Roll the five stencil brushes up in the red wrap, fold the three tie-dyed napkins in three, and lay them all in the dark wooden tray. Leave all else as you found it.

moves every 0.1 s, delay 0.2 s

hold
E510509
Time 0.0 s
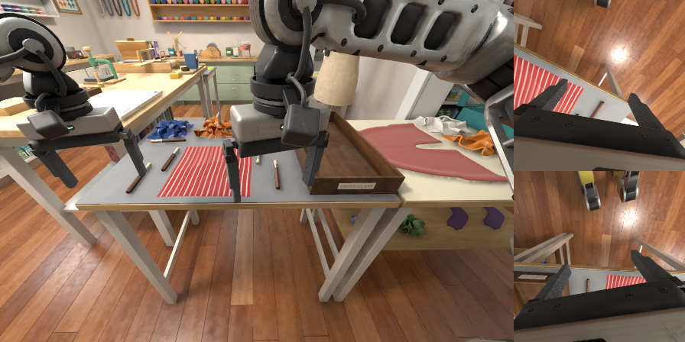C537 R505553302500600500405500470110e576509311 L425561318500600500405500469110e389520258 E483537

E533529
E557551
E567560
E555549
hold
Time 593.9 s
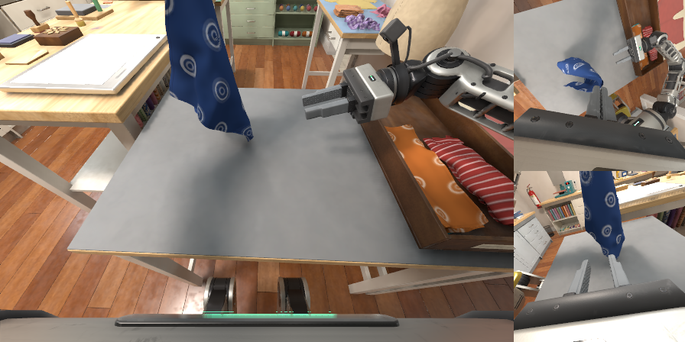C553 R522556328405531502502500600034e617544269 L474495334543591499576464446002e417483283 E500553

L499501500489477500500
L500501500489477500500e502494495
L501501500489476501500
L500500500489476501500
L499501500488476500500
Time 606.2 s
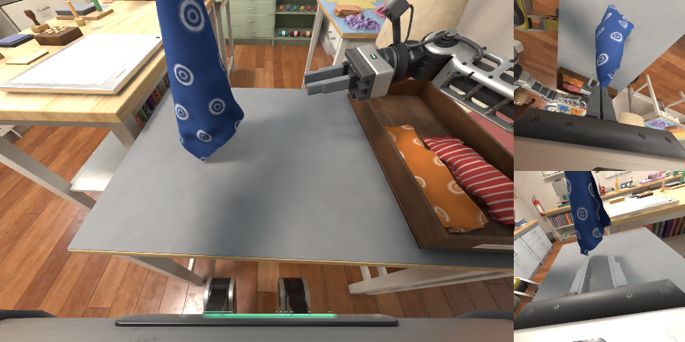C553 R523549339403524502502500600031e613545276 L474488334542591499488506599002e426473276 E500553

R500498504500500501500 L500500500503508500500
R501498503 L500500500503507500500
R501498503500500501500 L500500500503507500500
R500498502 L500500500503506500500
R500499502500501501500 L500500500502504500500
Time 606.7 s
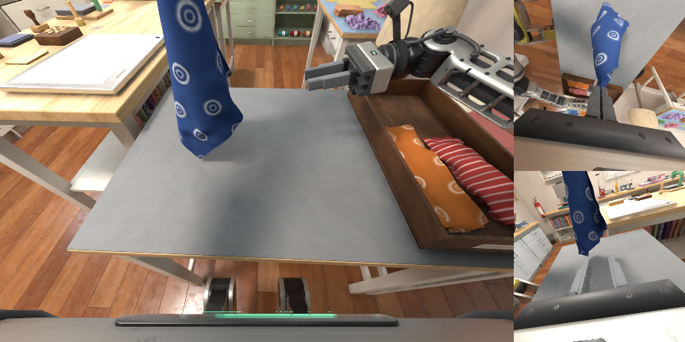C553 R524548341402522502502500600031e612545277 L474488334542591499503500600002e426474277 E500553

L500500500501503500500
hold
L500500500500500500500
hold
hold
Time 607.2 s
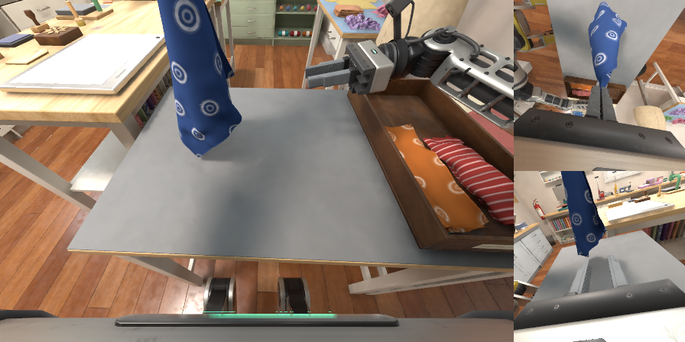C553 R524547341402521503503500600031e612545277 L474488334542591499507498600002e426474277 E500553

hold
hold
hold
hold
hold
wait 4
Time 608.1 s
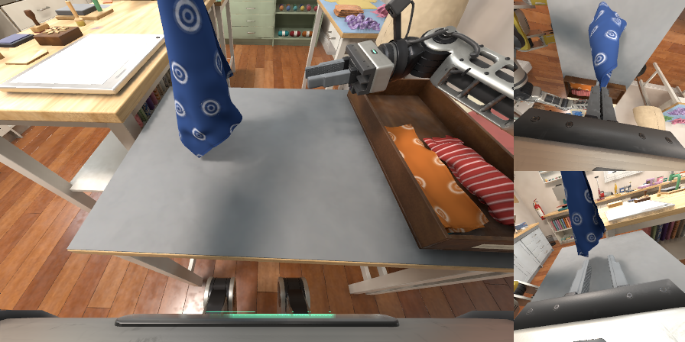C553 R524547341402521503503500600031e612545277 L474488334542591499507498600002e426474277 E500553

hold
hold
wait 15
R494499503500498500500
R489498507499496501500
R485497510499495501500
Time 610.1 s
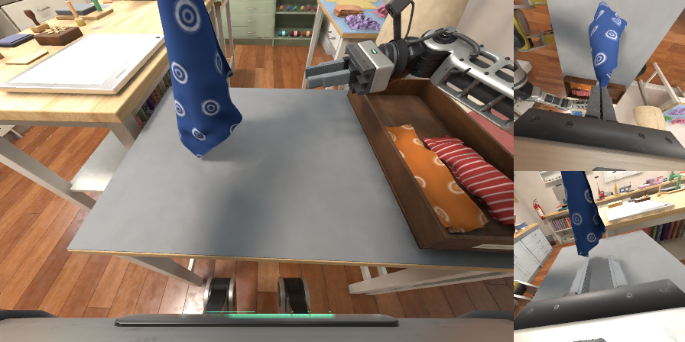C553 R523547342402521501501500600031e611545278 L474488334542591499507498600002e426474277 E500553

R483496511499495500500
R481496512499495500500
R481496513499496501500
R480497512499496501500
R480497510499496500500
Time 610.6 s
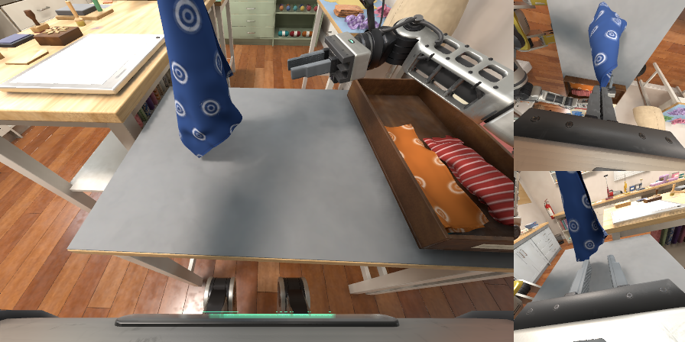C553 R513545348402520492492502600031e599545289 L474488334542591499507498600002e426474277 E500553

R481497507499496500500
R483499505499496501500
R484500503500496501500
R484500500500497500500
R484501499500498500500
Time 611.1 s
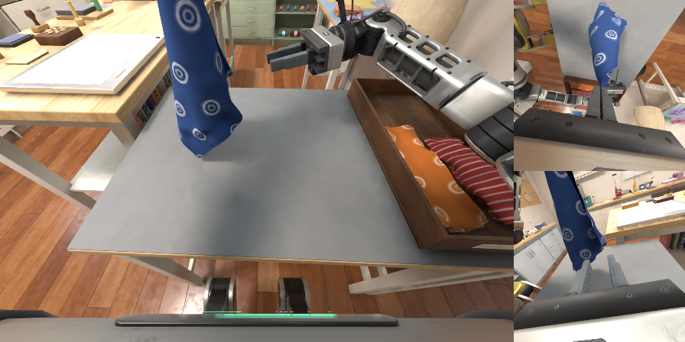C553 R503544352403518483483503599031e588545297 L474488334542591499507498600002e426474277 E500553

R485503499500498501500
R486504498499498501500
R486503498499497500497
R487503498500497500500
R488502498500498501500
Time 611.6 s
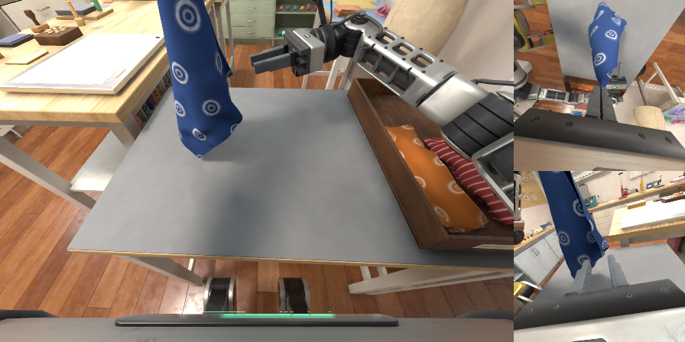C553 R495546351404517478479504598029e581545300 L474488334542591499507498600002e426474277 E500553

R491502498499498501500
R493502498499497500500
R496501499
hold
hold
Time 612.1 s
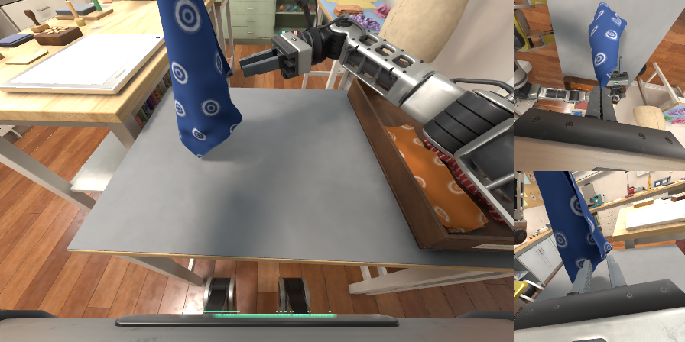C553 R490547350405517474474505596028e576545301 L474488334542591499507498600002e426474277 E500553

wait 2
R498500500
R496500501500501500500
R495501501
R494501500
R493501499
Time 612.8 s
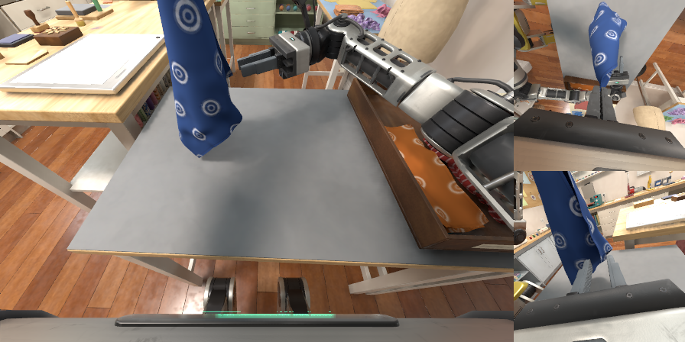C553 R489547350405517475475505597028e576546301 L474488334542591499507498600002e426474277 E500553

R492501499e498498500
R491501498e498497501
R491501498
R492501497
R493502497500500500497
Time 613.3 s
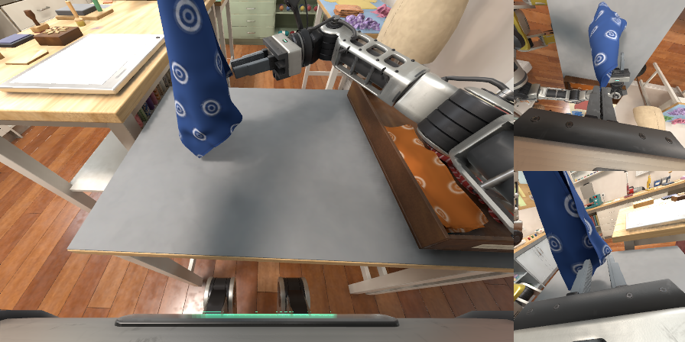C553 R484547349405517475475505597028e574545302 L473488334542591499507498600002e426474277 E500553

R494502498500500500497
R496501499
hold
hold
R500500500500500500497
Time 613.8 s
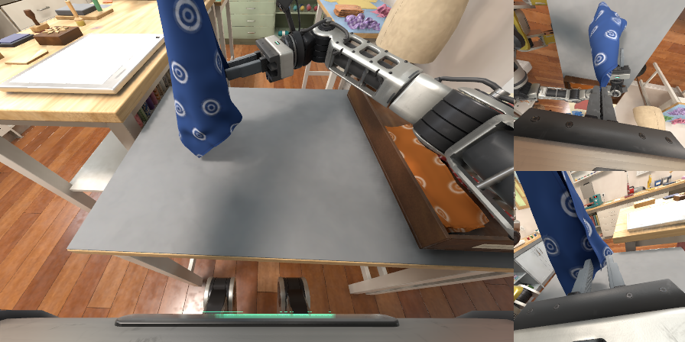C553 R481548348405517475475505597025e573545302 L474488334542591499507498600002e426474277 E500553

hold
R500500500500500500489
hold
R500500500500500500489
hold
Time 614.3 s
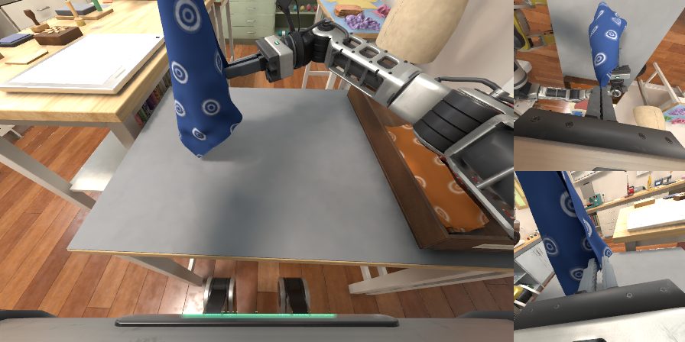C553 R481548348405517475475505597011e573545302 L474488334542591499507498600002e426474277 E500553

hold
hold
R500500501
hold
hold
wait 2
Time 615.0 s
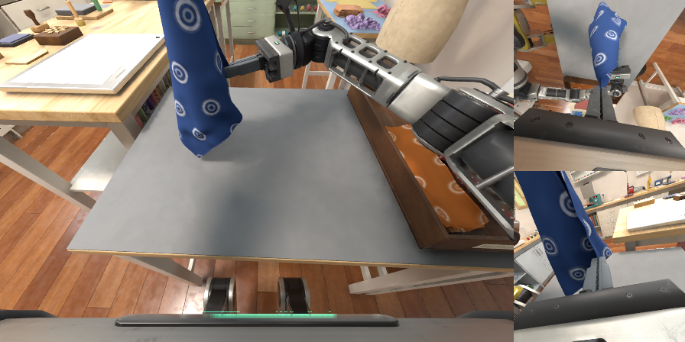C553 R481548349405517475475505597002e573545302 L474488334542591499507498600002e426474277 E500553

hold
R502499498500501499500 L500501499503507500500
R504498496500501498500 L500501497506513500500e496498496
R505498495501501498500 L499500495507515500500
R506498495501501497500 L498500495507515500500
R507498494500501496500 L499501495507515499500
R508498493500501496500 L499501494507515499500
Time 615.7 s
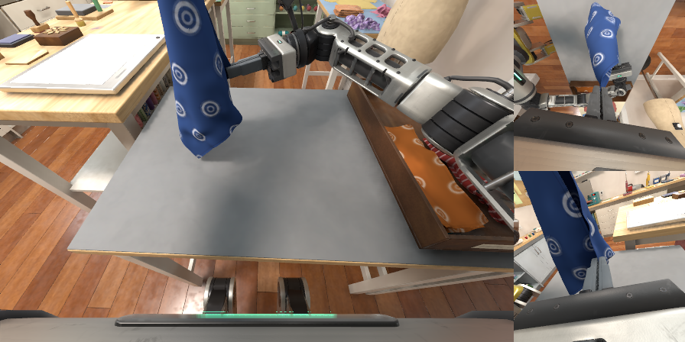C553 R483547347405520476477505597002e577544301 L473488332541591499528488595002e424473276 E500553

R508498492500501496500 L498500493507515500500
R508497492500501496500 L498500493507515500500
R510497492500501496500 L498501493507515500500
R510496492500501495500 L498501493507515500500
R511496491500501495500 L498501493506515500500
